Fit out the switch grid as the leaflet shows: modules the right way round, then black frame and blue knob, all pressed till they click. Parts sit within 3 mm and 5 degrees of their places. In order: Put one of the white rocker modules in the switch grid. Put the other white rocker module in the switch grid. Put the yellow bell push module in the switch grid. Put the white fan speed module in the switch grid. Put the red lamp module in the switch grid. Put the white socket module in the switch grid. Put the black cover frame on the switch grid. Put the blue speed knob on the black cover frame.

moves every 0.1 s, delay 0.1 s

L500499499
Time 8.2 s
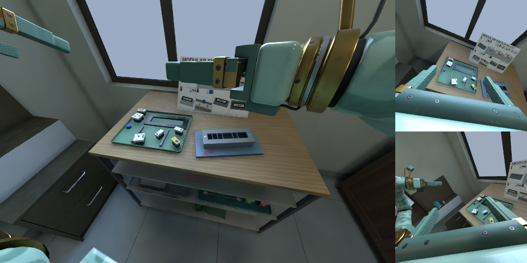C543 R499519306422517560563523575110e604545262 L421515326513555582599491491110e363530255 E521543

R500500499 B501501501
B503504502
B506508504
L499501501 B509512506
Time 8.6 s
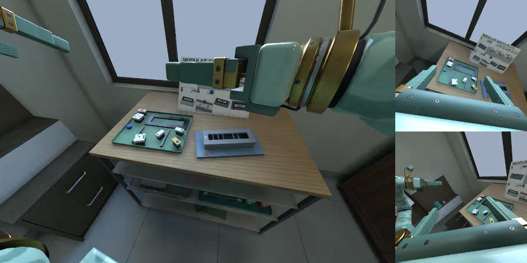C543 R499519306422517561563523575110e604545262 L421515326513555582599491491110e363530255 E521543

B513516508
B515519510
B518522512
B520525514
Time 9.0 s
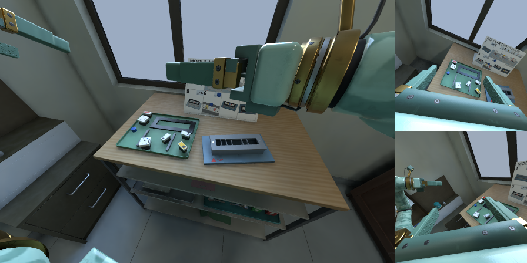C543 R499519306422517560563523574110e605545261 L421515326513555582599491491110e364530254 E521543

B522529515
B524531516
B525532517
R500499500 B526534518
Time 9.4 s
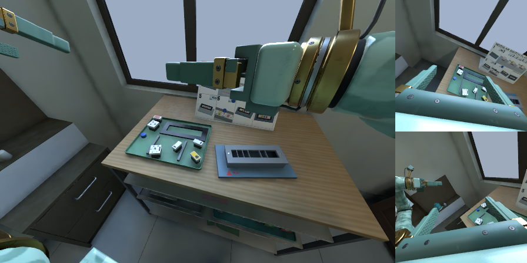C543 R499519306422517560563523574110e606545260 L421516326513555582599491491110e365530254 E521543

B527535518
B528535518
B527535518
B527535518
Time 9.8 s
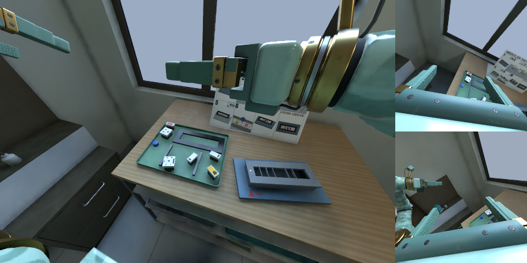C543 R499519306422517560563523574110e606545259 L421515326513555582599491491110e365530254 E521543

B525533517
B525532517
B523530516
B521527514
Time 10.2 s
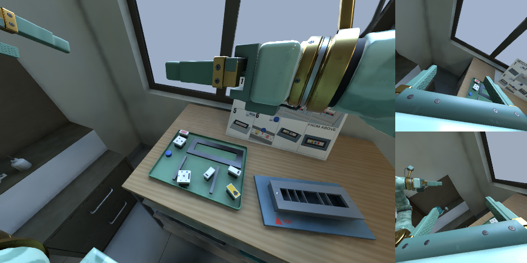C543 R499519306422517560563523574110e606545260 L421516326513555582599491491110e365530254 E521543

B519524512
B517522511
B514518510
B512514508
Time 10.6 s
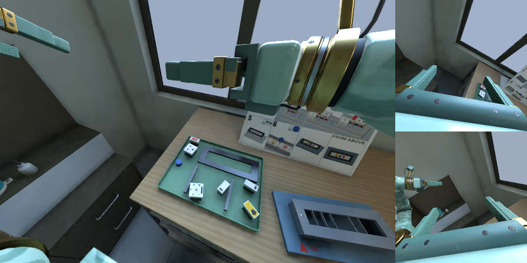C543 R499519306422517560563523574110e605545261 L421516326513555582599491491110e364530254 E521543

B509510505
B505506503
hold
hold
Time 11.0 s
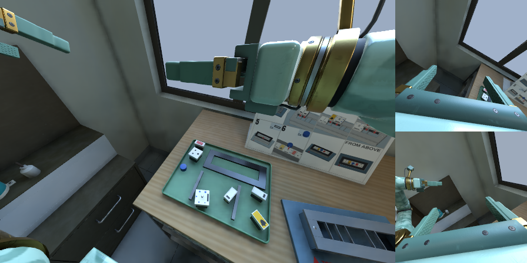C543 R499519306422517560563523574110e604545262 L421516326513555582599491491110e364530255 E521543

hold
hold
hold
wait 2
E490503
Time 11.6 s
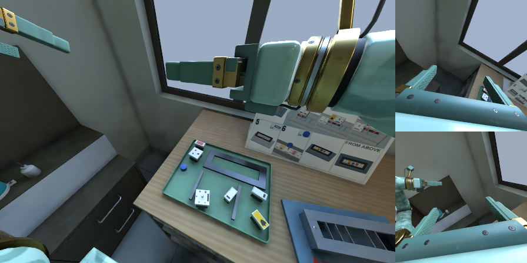C543 R499519306422517560563523574110e604545263 L421515326513555582599491491110e363530255 E521543

E466511
E432522
E400532
E380538
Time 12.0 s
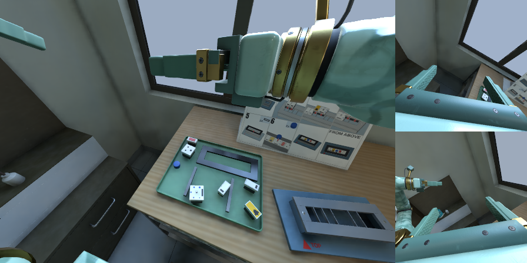C545 R490518306416517551554523581110e600544275 L410515317503555583600491502110e361530240 E514545

E377539
E393534
E424525
hold
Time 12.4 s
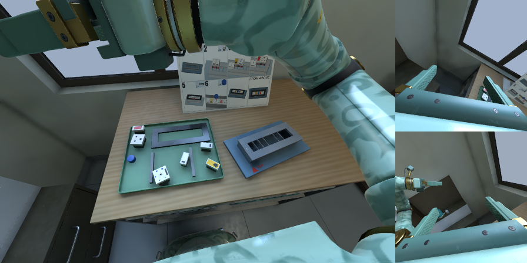C555 R455515295401517504508523597110e566541320 L379512265463555574586491550110e374527174 E486555

hold
hold
hold
hold
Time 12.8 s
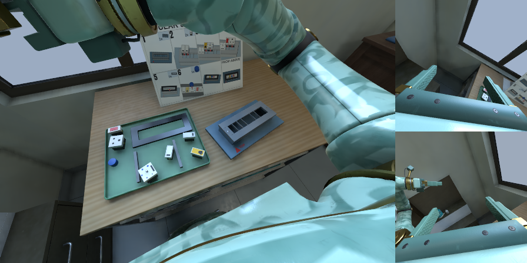C557 R446514288402517490494523597110e552540329 L376511248452555568578491562110e383526157 E477557

hold
hold
R506510501500501497500
R513521504500503491500
R518530506501506481500
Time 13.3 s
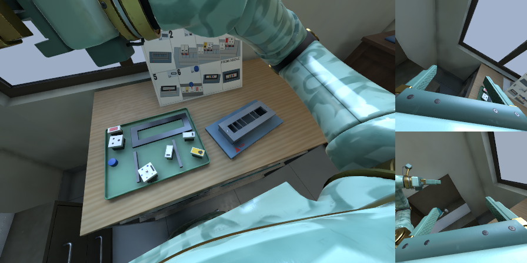C557 R448517289402520491495523597110e553540330 L376511248452555568578491562110e384526157 E477557

R520534507502510471500
R520533507502513466500
R521531508502516465491
R522529508503519466500
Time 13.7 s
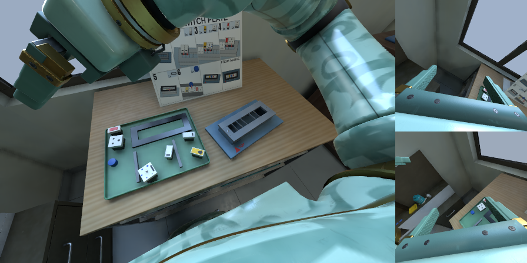C557 R456531292418558506519518596110e556527329 L376511248452555568578491562110e384526157 E477557

R522527508504522467486
R522526507505524468500
R523526508507526470485
R526528509508528475500
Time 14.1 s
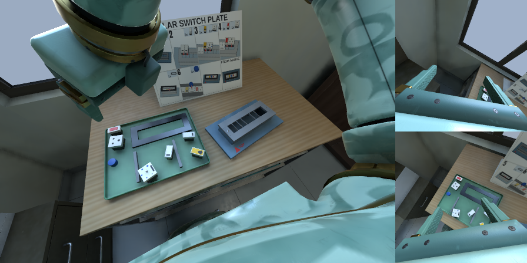C557 R465543295459586530553496585077e547506323 L376511248452555568578491562110e384526157 E477557

R529532509508531481483
R530538508504533495500
R530544508500533508500
R531548509498532515500
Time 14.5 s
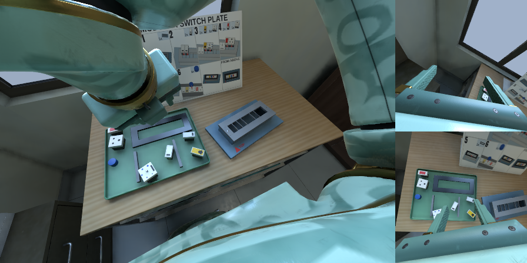C557 R476555299492588546579477557059e537498318 L376511248452555568578491562110e384526157 E477557

R530547508498529515500
R527544507498522512500
R523540508499514508500
R516531509500507504500
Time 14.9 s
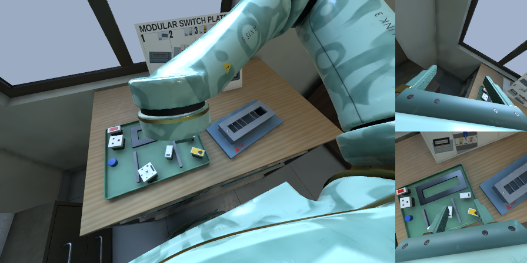C557 R489578303493588547598498518059e544514326 L376511248452555568578491562110e384526157 E477557

R508521508500503501500
R502510504
hold
hold
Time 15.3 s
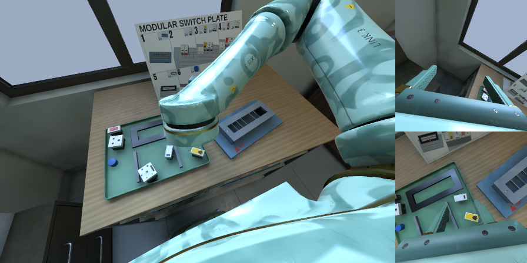C557 R492586306493588547599500513059e548521328 L376511248452555568578491562110e384526157 E477557

hold
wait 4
R500506503
R499513506
R498519507500501500500e498508501
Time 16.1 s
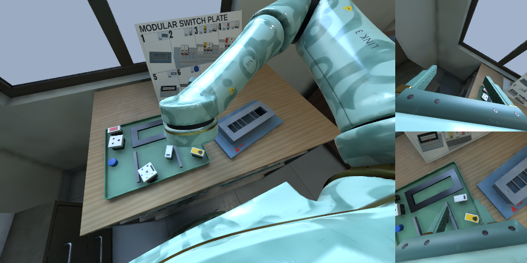C557 R492587307494588547599500513059e548522328 L376511248452555568578491562110e384526157 E477557

R496521508500502500500e495504500
R496522508500502500500e494502500
R497522508e495503500
R498521509500501500500e496507500
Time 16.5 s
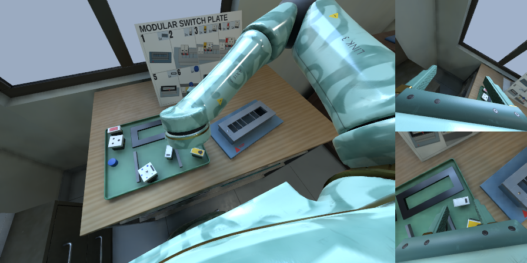C557 R491597310495588547599500511059e546524328 L376511248452555568578491562110e384526157 E477557

R499518508e500509501
R499514506
R500509505
hold
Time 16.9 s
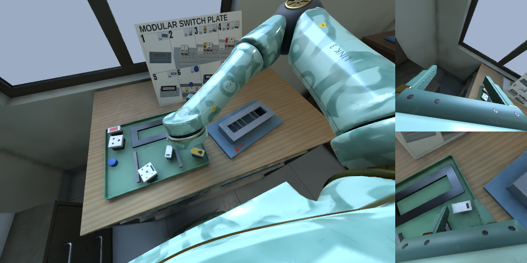C557 R490604314496588547599500510059e545528328 L376511248452555568578491562110e384526157 E477557

R500501501
hold
R500499500500500500460
R500499500500500500460
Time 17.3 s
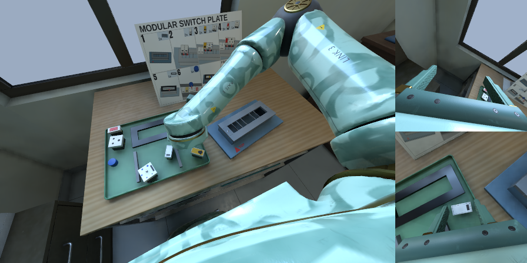C557 R490605314495588547599500510058e546529329 L376511248452555568578491562110e384526157 E477557

R500499500500500501460
R500500499500500500490
R500500499500500500490
R500499500500500500490
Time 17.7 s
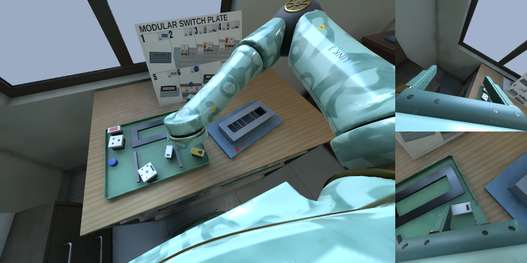C557 R490605314495588547599500510043e546529329 L376511248452555568578491562110e384526157 E477557

hold
hold
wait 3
R500490499
R500479498
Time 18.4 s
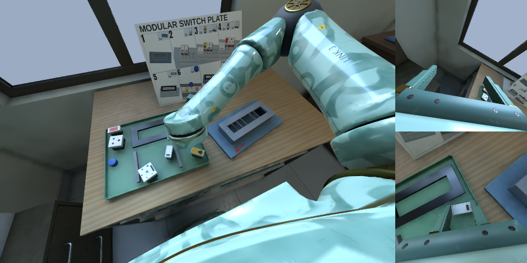C557 R490605314495588547599500510043e546529329 L376511248452555568578491562110e384526157 E477557

R502467499
R505459500500502500500
R516460502499511502500
R528466503497521504500
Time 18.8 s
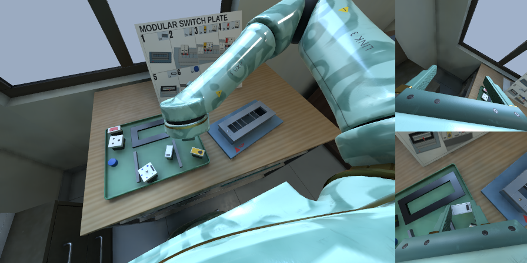C557 R491592314495588547600500510043e549520328 L376511248452555568578491562110e384526157 E477557

R536479504496529502500
R538492504495533498500
R538498503496536496500
R539500503498536494500
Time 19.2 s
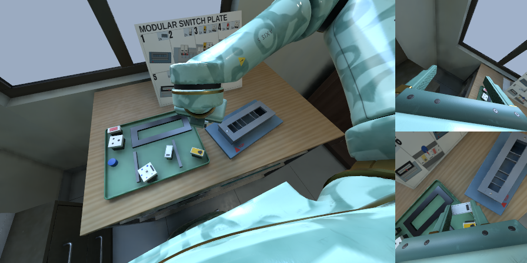C557 R504582316509591541596503472043e560517327 L376511248452555568578491562110e383526157 E477557

R540500503500536494500
R540501503503535495500
R540506503504527497500
R538512503504518499500
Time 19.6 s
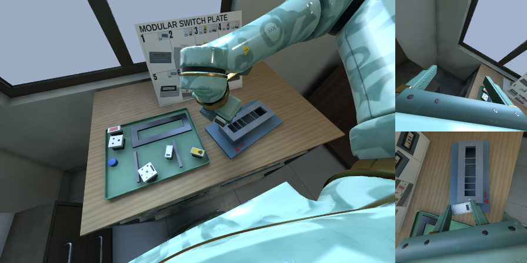C557 R520582317534589529569497428043e567518327 L376511248452555568578491562110e384526157 E477557

R525516502503509500500
R510516501
R501510500
hold
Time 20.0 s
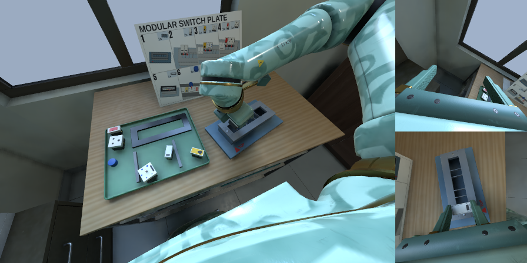C557 R531589318539588527557500418043e576522326 L376511248452555568578491562110e383526157 E477557

hold
hold
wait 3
R501501499
R501503500500501501500
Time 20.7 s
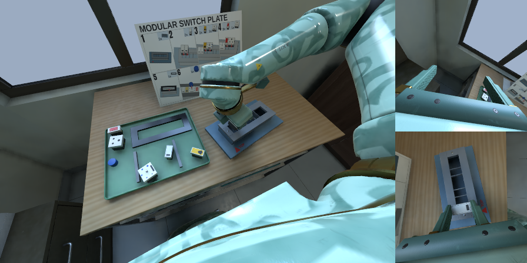C557 R531589318539588527557500418043e576523326 L376511248452555568578491562110e384526157 E477557

R501505500
R501505500
R501505500
R500505500
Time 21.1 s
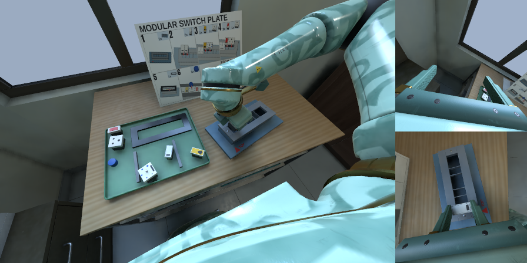C557 R531591318539588526556500417043e576524326 L376511248452555568578491562110e384526157 E477557

R500505499
R500505499
R500505500
R500504500
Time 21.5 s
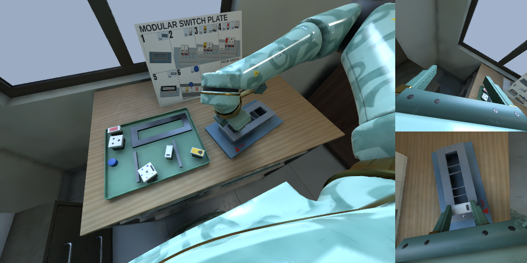C557 R531594318539588526556500417043e576526327 L376511248452555568578491562110e384526157 E477557

R500504500
R500505499
R500506499
R500507500
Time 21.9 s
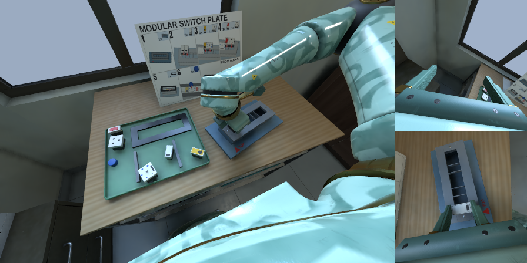C557 R531596318539588527556500417043e575527327 L376511248452555568578491562110e384526157 E477557

R500506500
R500506499
R500508499
R500509500
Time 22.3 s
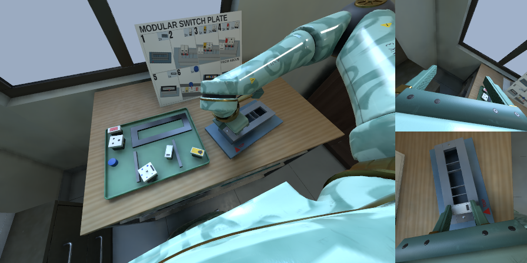C557 R531597319539588527556501417043e575528327 L376511248452555568578491562110e383526157 E477557

R500509500
R500508500
R500500500500500500500
hold
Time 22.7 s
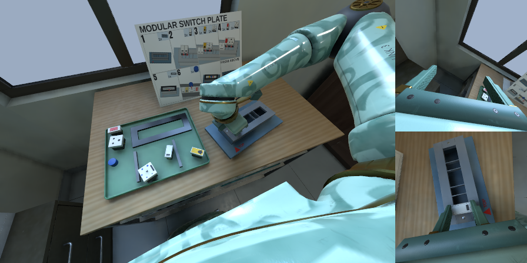C557 R531599319540588527556500417043e574529328 L376511248452555568578491562110e383526157 E477557

R500500500500500501500
hold
hold
hold
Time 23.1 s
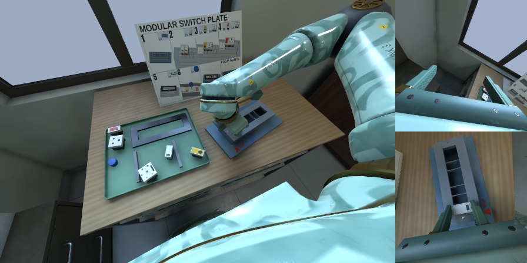C557 R531598318539588527556500417043e575529327 L376511248452555568578491562110e384526157 E477557

R500500500500500501514
hold
hold
R500500499
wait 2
